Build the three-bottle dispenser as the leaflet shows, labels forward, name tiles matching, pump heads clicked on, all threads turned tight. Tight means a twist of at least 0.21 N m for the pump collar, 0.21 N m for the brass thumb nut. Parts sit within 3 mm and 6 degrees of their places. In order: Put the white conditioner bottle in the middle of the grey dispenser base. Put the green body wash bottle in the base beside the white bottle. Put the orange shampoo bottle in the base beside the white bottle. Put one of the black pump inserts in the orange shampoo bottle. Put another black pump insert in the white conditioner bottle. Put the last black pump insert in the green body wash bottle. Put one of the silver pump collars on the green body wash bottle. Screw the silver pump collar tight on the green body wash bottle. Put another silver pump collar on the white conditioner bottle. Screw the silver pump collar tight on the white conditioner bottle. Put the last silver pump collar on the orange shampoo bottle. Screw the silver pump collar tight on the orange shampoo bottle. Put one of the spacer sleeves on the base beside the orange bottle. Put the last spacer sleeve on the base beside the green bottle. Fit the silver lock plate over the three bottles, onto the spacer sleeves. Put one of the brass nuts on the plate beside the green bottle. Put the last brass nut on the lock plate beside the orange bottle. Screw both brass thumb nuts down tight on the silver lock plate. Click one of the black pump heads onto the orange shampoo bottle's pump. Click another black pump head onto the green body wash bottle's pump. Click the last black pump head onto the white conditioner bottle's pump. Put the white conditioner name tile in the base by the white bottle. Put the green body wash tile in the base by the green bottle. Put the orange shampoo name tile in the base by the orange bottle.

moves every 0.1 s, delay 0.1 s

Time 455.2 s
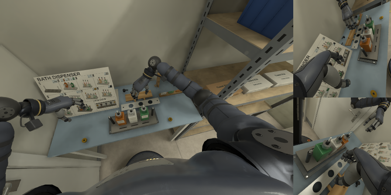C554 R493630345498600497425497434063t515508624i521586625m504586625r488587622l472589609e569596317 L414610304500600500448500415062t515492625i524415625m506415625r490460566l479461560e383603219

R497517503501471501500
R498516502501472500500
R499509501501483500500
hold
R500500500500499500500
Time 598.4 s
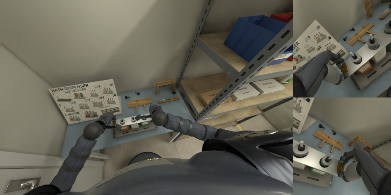C554 R511656322500600500494500600018t514531624i524564625m506564625r490540561l479539555e590620276 L446656308501600500506500400019t516469624i525434625m505437624r490460559l479460554e412624212

Rr500501497l500500498 Lt501482494i498511497m501505499r500499498
Lt501479492i498513496m501506498r500499498l500499499
Rr500501498l500501498 Lt502476491i498514496m500508497l500499499
Lt502473489i497516495m500510496r500499499
Lr500498499
Rr500501499l500501499 Lm500509496
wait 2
Rr499502499 L500500500500505500500
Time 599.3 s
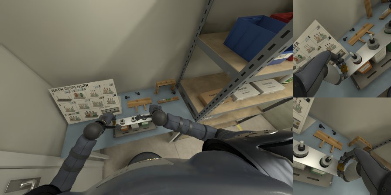C554 R511656322500600500494500600018t514531624i524564625m506564625r490542556l478541551e590620276 L446656308501600500506500400018t515469623i525434625m505437624r490457556l478458551e412624212

L500500500500509500500
L500500501500511500500t502477491i497515495m501507497
R499499500 L501500500500511500500t505484495i497512496m501503499
L501500500500508500500t505482494i498513496m500503499
L501500500499505500500t505479492i498515495m500505498
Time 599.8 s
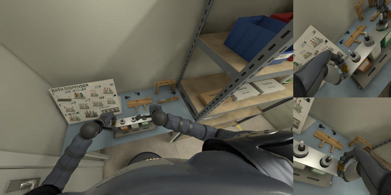C554 R511656322500600500494500600018t514530624i524564625m506564625r490543555l478542551e590620276 L446656308500600500489501401017t513468623i524434625m506438624r490457556l478458551e407622213

L501500499500504500500t505476490i498516494m500507497
L502500499500504499500t504475490i497517494m500507497
L502500499500504499500
L502500499500504500500
L502500499500507500500
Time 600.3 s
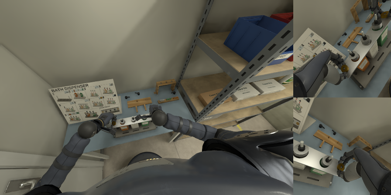C554 R511656322500600500494500600018t514530624i524564625m506564625r490543555l478542551e590620275 L446656308501600501482501402017t514468623i523434625m506439624r490457556l478458551e403620214

L502500499499510500500
L502500499499511499500
L502500499500510499500
L502500499500507500500
Rt506530488m500486494
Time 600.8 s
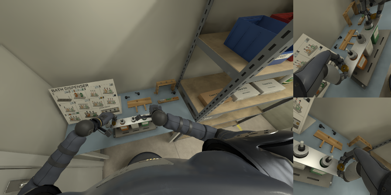C554 R511656322500600500494500600018t514530624i524564625m506564625r490543555l478542551e590620275 L446656308500600500466500406017t517468623i523434625m506439623r490457556l478458551e398616216

hold
Lt500475490m500504498
R499499500500501500500
R499499500500505500500
R499499500500509500500e491504500
R499499500500510500500
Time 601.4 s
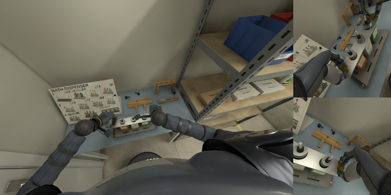C554 R511656322500600500500500600018t514530624i524564625m506564625r490543555l478542551e589621275 L445656308500600500465500406017t517468623i523434625m505439623r490457556l478458551e397616216

R499500500500511500500
R499500500500512500500t508530487 Lt499475490
R500499500500511500500
R500499500500511500500t511530488m499485493
R500499500500512500500
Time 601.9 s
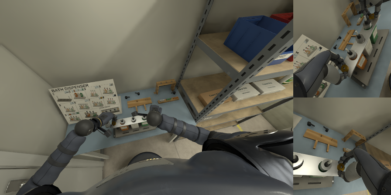C554 R511656322500600500519500598018t511531624i524563625m507565625r490543555l478542551e583624274 L446656308500600500465500406016t516468623i523433625m505439623r490457556l478458551e397616216

R500499500500512500500
R500500500500511500500
R500499500500507500500 Lt499475490i499518494m501504499
hold
Rt503527488m499483492
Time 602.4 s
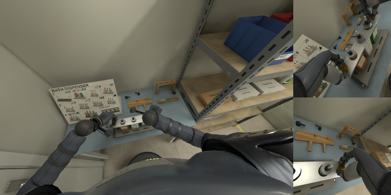C554 R511656322500600500535500594016t519533624i524562625m507566625r490543555l478542551e577626272 L446656308500600500465500406016t515468623i523434625m506439624r490457556l478458551e397616216

hold
L501499499500500500500
Rt501527489
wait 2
L501499499500500500500
hold
Rt500527489
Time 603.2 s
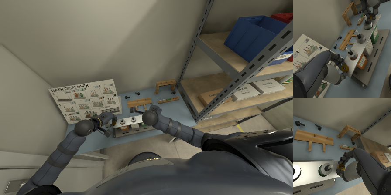C554 R511656322500600500535500594016t519532624i524562625m507565625r490543555l478542551e577626272 L446656308500600500466500406016t514467623i524434625m506439624r490457556l478458551e397616216

hold
Lt502477491
Lt501489496i499509497m500502499
Rt499527489 Lt500501500i500499500m500499500
Lt500502500i500498500m500498500
Lt499502500i500497500m500497500
Lt500503500i500497500m500496500
Lt500506500i500496500m500493500r500502502l500501502
Rt498526489i498488495 L500500500t501506501i499499500m500494501r500501504l500501503
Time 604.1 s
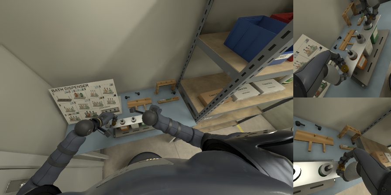C554 R511656322500600500535500594016t518532624i524562625m507565625r490543555l478542551e576626272 L446656308501600500466500406022t514470623i524430625m506436624r490457556l478458551e397616216

Lt501505501r500502507l501502506
L501500499500493500500m500498501l501501504
L503500498500482500500r500500504l500500503
L504500498500475500500r500500502l500500502
L502499499500473500500m500501500r500501503l501501503
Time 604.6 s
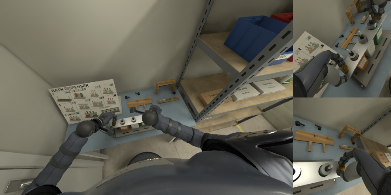C554 R511656322500600500535500594016t517532624i524561625m507565625r490543555l478542551e577626272 L446656308501600500478500403033t514477624i524429625m506430625r490459563l478460557e402619214

Rt497526489i498489496 L501499499500480500500t501491500i500509500m500509500
L500500499500491501500t500489500i500511500m500511500
Lt501497500i500501500m500501500
Lt501488497i499504498m500503498r500500499l500499499
Lt502477491i498510496m499508495r500500497l500500497
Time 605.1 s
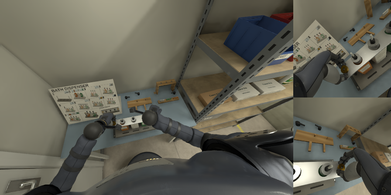C554 R510656322500600500535500594016t517532624i524561625m507565625r490543555l478542551e576626272 L446656308501600500506500400022t515472625i524434626m506436626r490460566l479461559e413624212

L500499499500500500500t502480493i498510497m499508496
L500499500t501485495i499508498m500505498r500500497l501500497
Lt502483494i498511497m500505498r500500497l501499497
Lt502481494
Rt496526489 Lt503478492i498513496m500507497r500500497l500500498
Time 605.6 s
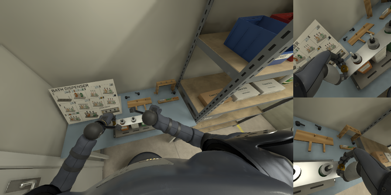C554 R511656322500600500535500594016t517532624i524562625m507565625r490543555l478542551e576626272 L446656307501600500506500400019t515470624i524433625m506438624r490460562l479461555e413624212

Lt503474490i498515495m500509496r500500497l500500498
L501499500500503500500l500500498
L501499500500507500500t504472489i497517495m500510497r499499498
L501499500500510500500t504476492i497515496m500508498l500499499
L502499500500511500500t505481494i498514496m500505499r499499499l500499499
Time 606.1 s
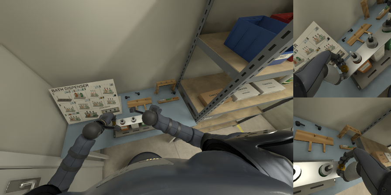C554 R511656322500600500535500593016t516532624i524561625m507566625r490543555l478542551e576626272 L446656308501600500499500400016t513468623i524434625m506440623r490459558l479460552e411624212

L502499499500509500500t505482494i498513496m500504499r500499499
L502499499500506500500t505479492i498515495m500505498r500499499l500499499
L502499499500505500500t504476491i497516495m500506497r500499499
L503499499500504500500t504473489i497518494m500507496r500499499
L503500499500504499500r500499499
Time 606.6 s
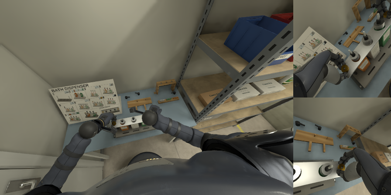C554 R511656322500600500536500593016t516532624i524561625m507566625r490543555l478542551e576626272 L446656308500600500485500401016t515468624i524434625m506441624r490458556l478458551e405621213

Rt495526489i498490496m498482491 L503499499500504499500t504471488i498520493m500508497
L503499499500505500500
L503499499500509500500
L504499499500509500500
L504499498500506500500
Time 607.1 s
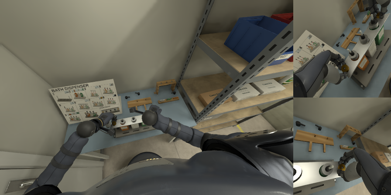C554 R511656322500600500535500594016t515532624i524561624m505566625r490543555l478542551e577626272 L446656308501600500474500403014t516468624i525434625m506443623r490457556l478458551e401618215

L504499498500505500500m500505498
L504499498500504500500
R502500499 L502499499500500500500
Li496521493m500503499
Ri499493498m501480491
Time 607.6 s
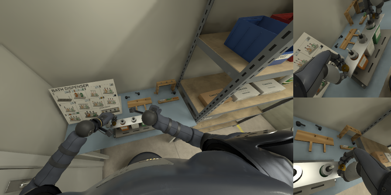C554 R510656322500600500535500594015t514533624i524560624m505566625r490543555l478542551e576627272 L446656308500600500470500405014t516468624i525434625m506445623r490457556l478458551e399617215

hold
hold
Rt498523491i498494498m499482492
R503500499500499500500t499511497i499497499m499491497
Rt500499500i500501500m499500500 Lt501472488i498522492m500502499
R503500499500496500500t500498500i500502500m500502500
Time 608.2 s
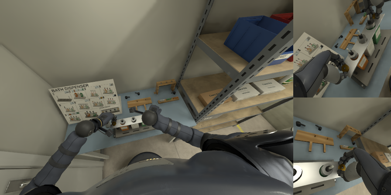C554 R510656322500600500535500594016t514532624i524560624m506566625r490543555l478542551e576626272 L446656308500600500470500405014t516467624i523433626m506444623r490457556l478458551e399617215

R503500499500480500500t499497500i500503500m501503500
R503500499500463500500t499497500i500503500m501504500
R502500499500455501500t499493500i500506501m500505500r500499502l500499501e551472517
R502500500500453501500t500493500i500506501m500503500r500498506l501498505
R502499500500453501500m500499500r500498504l500499504
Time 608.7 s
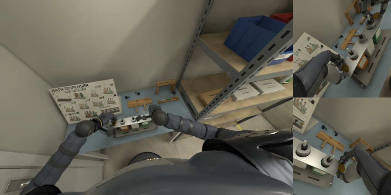C554 R510656322500600500480500598028t514525624i524566625m506572625r490543556l478541551e591619276 L445656308500600500470500404013t515467623i524434626m506444623r490457556l478458551e399617216

R501499499500454501500t501505500i499497500m500495500r500498509l501499508
R501500499499454501500t501506500m500495500
R501500500499457501500m500494500
R502498501500473502500t500501500i500501500m500499500r500500501
R501499501500493501500t500506499i500499500m500498499r500500499l500500499
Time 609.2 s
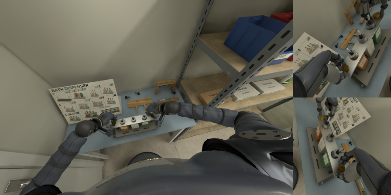C554 R511656322501600500415501553024t516526625i523565625m506566626r490540566l479539560e608600289 L445656308500600500471500404013t515467623i524434626m506444623r490457556l478458551e399617215

R500500500500517500500t500511497i500497499m500497498r500500497l500500497 Lm501501500
R500500500500535501500t501514496i499495499m500495498l501500497e487526481
R499499500500543501500r500500497
R499499500500546500500t504514497i499496499m500494498r500500497l501501498
R498499500500546500500i499495499l501500498
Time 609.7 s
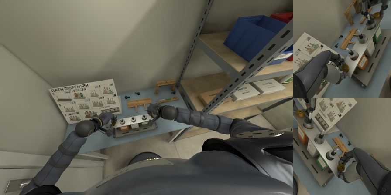C554 R511656322500600499450501586020t511529624i523563625m506565624r490540563l479539557e604607283 L445656308500600500471500404014t515467623i525434626m506444624r490457556l478458551e398617216

R497499500500546500500t508513497r500500497l500500498e454534482
R499499501500546499500t504513497i500495499m499492498r500500497l500500498 Lt503474489m500501500
R501500501501542499500m499491497l500500498
R502500500500527499500m499489496r500501497l500501498
Rt500508498i500499500m499491497l500501498
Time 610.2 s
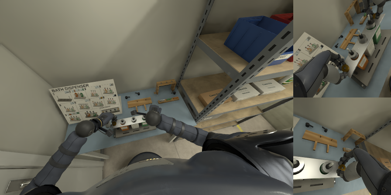C554 R510656322499600500527500596015t517533624i523559624m507568626r490540559l479540553e582625273 L446656308501600500470500404013t515467623i525434626m506444624r490457556l478458551e399617215

R504500499500502499500t499506498i500501500m499491497
Rt499505499m499492498r500501499l500501499 Lt503475490m500499500
R501500500500500500500t499503499i500502501m500493498l500501499
Rt498503499r500502499
hold
hold
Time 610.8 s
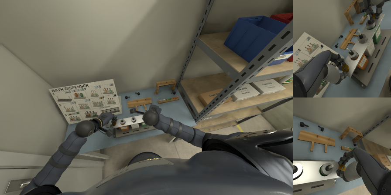C554 R510656322499600500530501595018t516531624i524561625m507567626r490542557l478542551e578626272 L446656308500600500470500404014t515467623i525434626m506443624r490457556l478458551e399617215

R501500500
hold
Ri500499499
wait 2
R502500499t499502500m500497499 Lt504473489i496523491m500501500
R502500498t500499500i500501501m500501500
R503501498500499499500t500498500i500502501m500502500
Rt500497500i500503501m500503500
R502500499500488500500t500496500i500504500m500503500
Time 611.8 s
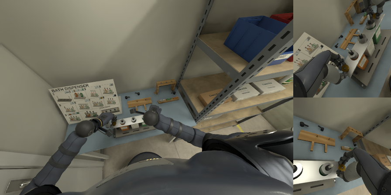C554 R510656322500600500530500595020t516530624i524563625m507569626r490543556l478542551e578626272 L445656308500600500470500404014t515467623i524434626m506444624r490457556l478458551e399617215

R501500500500470501500t500495500i500507500m500503500r500499502l500499502
R501500500500459501500t499496500m500501499r500497503l501498503
R501499500500456501500m500499499r500498506l501498506e547469519
R501499500500456501500r500499504l500500504 Lm501499500
R501499500500456501500t499500500i500498500r500500507l500499505
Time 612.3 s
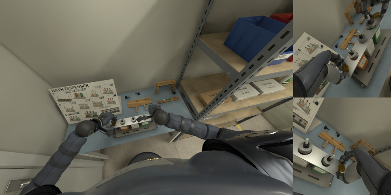C554 R510656322500600500475501597031t516524624i524570626m507571625r490540560l479540554e595617278 L445656308500600500470500404014t515467623i524434626m506443624r490457556l478458551e399617216

R501499500500455501500t500504500i500494500m499495500
R501499500500455501500t500504500
R501499500500468502500t500501500r500500501 Li496524490
R501499501500486502500t500501500m500501500
R500499501500508501500t500506499i499497499m500499499r500500498l501500499e499503498
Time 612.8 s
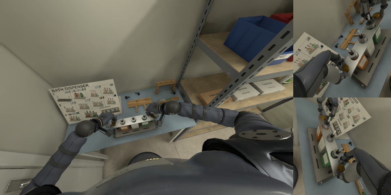C554 R511656321500600500415500552024t516526624i524565626m506566625r490540566l478539559e609599289 L445656308500600500470500404014t515467624i524434626m506443624r490457556l478458551e399617215

R500500500499531500500t500512497i499495498m500497498r500500497l501500497
R500500500500543500500t501514496i499494498m500495498
R499499500501547500500r500500497
R498499501500548500500t505513497i499495499m500495499r500500497l501501497
R499499502500549500500m500494499
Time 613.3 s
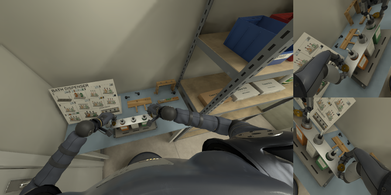C554 R511656322500600499453500588020t513529623i524562625m506566624r490540563l479539556e601611281 L445656308500600500470500404014t515467624i523433625m506443624r490457556l478458551e398617216

R501499502501549499500m500493498r500500497e449532483
R501500501500548499500m500492497r500500497l500500498
R502500500500536499500t501510497m499490496l500500498
R503500498500517499500t499509498i500498500m499489496r500501497
Rt499508498m499487496l500501499
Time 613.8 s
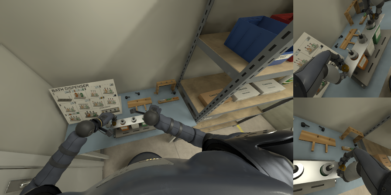C554 R510656322499600500533501594015t517533623i523558624m507568625r491540559l479540553e577627271 L446656308501600500470500405014t515467624i523433625m506443624r490457556l478458551e399617215

hold
R501500499500500500500t499507498i500499500m499491497r499501499l500501499
R501500499t499506498l500501499
Ri500501500r499501499
R502500499r500502499
Rt499508499i499500500m499490497
R501500499 Lt504472488m500499501
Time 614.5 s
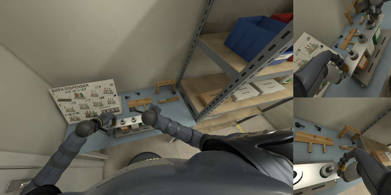C554 R510656322499600500537500593016t516532623i523558624m506567626r490542556l478542551e575627271 L446656308500600500470500405014t515467624i523433625m506443624r490457556l478458551e399617215

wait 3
Rt500505499i500499500m500493498 Lt503482494i498516495
Rt500501500i500499500m500498500 Lt501496499i500504499m500500501
Rt500499500i500501500m500501500 Lt500501500i500499500m500499500
Rt500498500i500503500m500502500 Lt500502500i500498500m500497500
Rt500496500i500505500m500504500 Lt500503500i499497500m500495500
Rt500494499i500508500m500505499r500499501l500500501 Lt500506500i500495500m500491501r500500501l500500501
Rt500493500i500511500m500505499r500498504l500499503 Lt500509500i500493500m501485501r500500503l500501504
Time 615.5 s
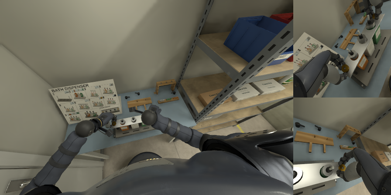C554 R510656322499600500537500593020t515530625i523561625m506570626r490543556l478542551e575627271 L446656308500600500470500405019t514470624i523431626m506441624r490457556l478458551e399617215

Ri500509500m500501499 Li501496500m501485501r500501503l500501503
Ri501505501m500498500r500499507l501498506 Lt501504500i501501499m501493500r500502506l501502505
Ri501501501r500499505l500499504 Lm500499500r500501504l500500503
R500500500500496500500r500499504l500500503 Li500503500m500503500r500500504l500500503
R501500499500486499500r500500502l500500502 Lr500500503l500500502
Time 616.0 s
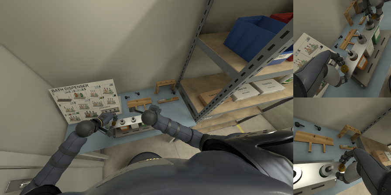C554 R510656322499600500537501593034t515523625i524571625m506572626r490541563l479539557e575627271 L446656308500600500470500405037t515478624i524427625m507426625r490459562l478460556e399617216

R502500498500476499500r500500502
R502500499500472500500 Lr500500502
R501500499500475501500t500506500i500493500m501494500l501500501 Lr500500502l501500501
R500500500500486501500t500507500m501493500
Rt500510498i499494499m500495498r500500499 Lr500501501
